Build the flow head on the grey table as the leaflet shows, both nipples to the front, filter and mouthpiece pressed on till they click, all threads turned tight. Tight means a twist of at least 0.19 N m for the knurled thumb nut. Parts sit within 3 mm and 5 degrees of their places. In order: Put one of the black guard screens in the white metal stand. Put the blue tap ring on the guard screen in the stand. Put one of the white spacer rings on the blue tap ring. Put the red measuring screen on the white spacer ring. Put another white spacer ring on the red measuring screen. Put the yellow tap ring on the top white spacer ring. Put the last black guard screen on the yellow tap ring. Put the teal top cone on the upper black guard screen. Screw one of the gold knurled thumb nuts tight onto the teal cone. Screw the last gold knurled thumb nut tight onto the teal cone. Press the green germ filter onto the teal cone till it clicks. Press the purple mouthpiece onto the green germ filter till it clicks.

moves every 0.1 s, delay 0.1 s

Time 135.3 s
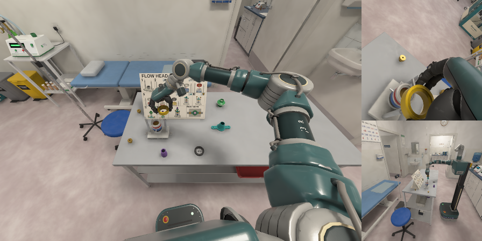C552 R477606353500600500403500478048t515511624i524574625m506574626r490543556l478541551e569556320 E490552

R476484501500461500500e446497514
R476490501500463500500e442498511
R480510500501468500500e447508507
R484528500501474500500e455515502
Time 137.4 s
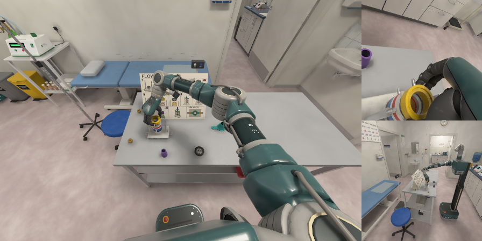C552 R466631354499600500435500424048t515511624i524574625m506574626r490543556l478541551e540571323 E490552

R499506499
R499504499
R499504498
hold
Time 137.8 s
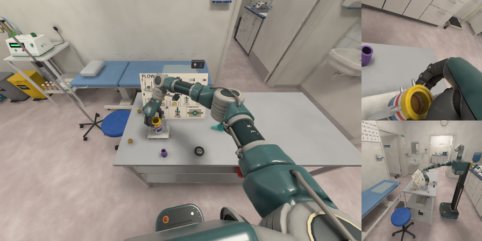C552 R466634354499600500435500424048t515511624i524574625m506575626r490543556l478541551e540572323 E490552

hold
Rt501509500i499496500m500495499
R499499499t500503500i500499500m500498500
Rt500499500i500501500m500501500
Rt500499500i500501500m500501500
Rt500498500i500502500m500502500
Rt500498500i500503500m500503500
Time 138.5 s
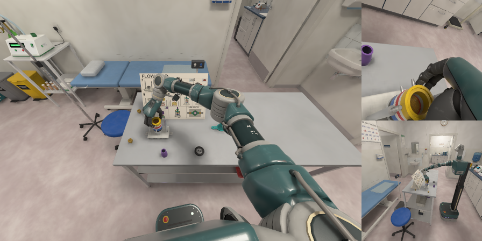C552 R466634354499600500435500424053t515508624i524576625m506576626r490543556l478541551e540572323 E490552

Rt500495500i500507500m500507500r500499501l500499501
Rt500497500i500509500m500509500r500499502
Rt500499500r500498506l500499504
R500497498t500501500i500505500m500504499r500499504l501499504
R500486498t500496500i500508500m500507499r500498507l501499506
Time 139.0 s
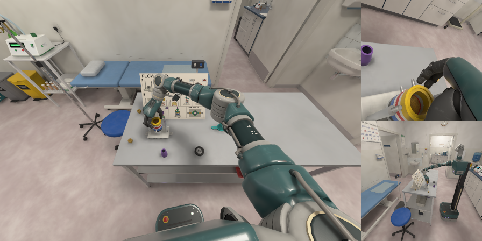C552 R466634354499600500435500424065t515505624i524585625m506585626r490542559l478540553e540572323 E490552

R500473498t500490500i500512500m500512500r500499505e502484504
R500461498t500490500i499511500m500512500r500499504l501500504
R504457496r500500502
R519467489
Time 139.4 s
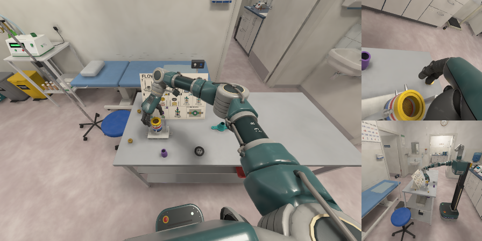C552 R467622354499600500435500424087t515496625i524598626m506597625r490540565l479539559e543565324 E490552

R535485482
R546506477499501499500e552502492
R548520475e551508488
R548528474e550511484
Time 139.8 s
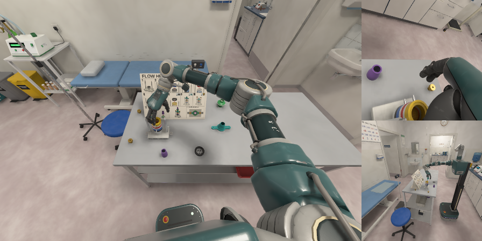C552 R481618347500600500434500425089t515495624i523599625m506599625r490540566l479539559e563565321 E490552

R547529474e548511481
R547528474
R547528474
R548528475
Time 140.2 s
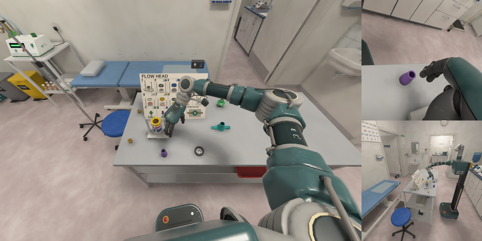C552 R501630337500600500434500425089t515495624i523599625m506599625r490540566l479539559e583569312 E490552

R548528475500501500500
R545529476
R540529478e528503475
R528526485e517501484
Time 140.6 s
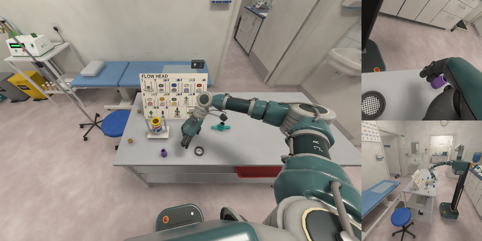C552 R520642327500600500433500426089t515495624i523599625m506599625r490540566l479539559e597572301 E490552

R515521491e508504491
R506514495
R502507497
R501502499
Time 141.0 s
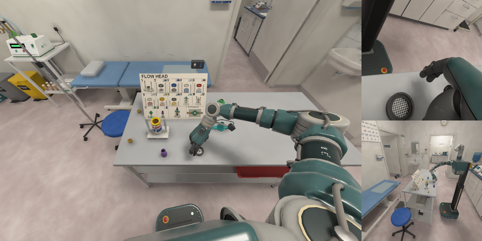C552 R526650323500600500433500425089t515495624i523599625m506599625r490540566l479539559e599573298 E490552

hold
hold
hold
R500506499t500505500i500495500m500495500
R501512499t500510500i500490500
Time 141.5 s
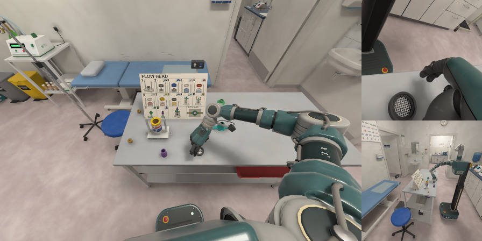C552 R527650324500600500433500426089t515495624i523598626m506599625r490540566l479539559e599574298 E490552

R502517499t500506500i500496500m500495500
R502518500t500504500i500496500m500495500
R501518500t500502500m500495500
R500516499t500503500i500499500m500499500
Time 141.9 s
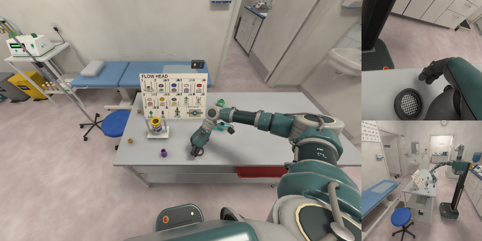C552 R528657324500600500433500426073t515503625i523591626m506592625r490540566l479539559e598577298 E490552

R499511499t500508500i500497500m500498500r500500498l500500498
R499507499t499500500i501500500m500499500r500500501l500499500
Rt500503500i500497500m500496500r500500499
Rt500497500i501500500m500499500r500500501l500500501
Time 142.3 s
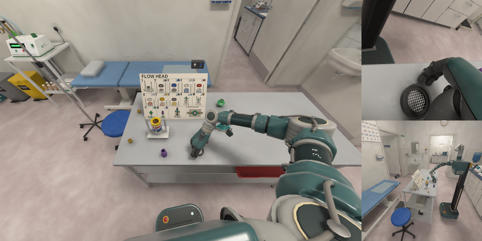C552 R528662324500600500433500425067t515507625i524589626m506590625r490540566l479539559e597579298 E490552

hold
Ri500501500
Rt500502500i500498500m500497500
R499500499t500508500i500492500m500491500
R499501499t500511500i500489500m500488500
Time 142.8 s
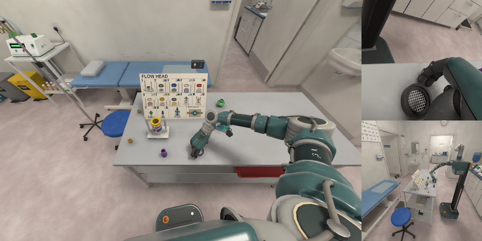C552 R528662324500600500433500426062t515508625i524586626m506585625r490540566l479539559e597579298 E490552

Rt500510500i500489500m500488500
Rt500509500i500495500m500495500
Rt500501500i499500500m500500499
Rt500506499i499498499m500498499r500500499l500500499
R500497499t501510498i499496499m500496498r500500497l501500497
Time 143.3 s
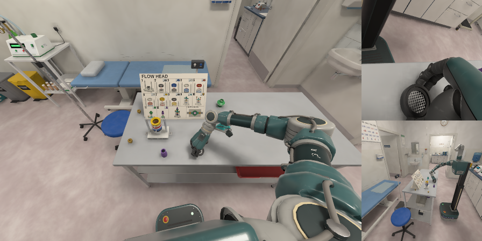C552 R528662324500600500433500425051t515512625i524579626m506579625r490540566l479539559e597579298 E490552

R500485499t501511498i500495499m500495499
R499470499t501512499i500493500m500493499r500500497l501501497e507485499
R498457499t500511499r500500497l501500498e510479498
R497450499l500500498e509479498
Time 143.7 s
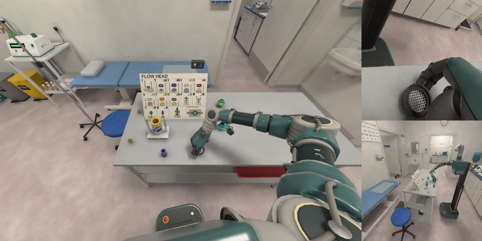C552 R528654324500600500433500426049t515514624i524578626m506578625r490540562l479540556e599574298 E490552

R490448503t500512499i499494499r500500497l500500498e503481503
R480450508
R465459516r500501497l500501498
R452468522
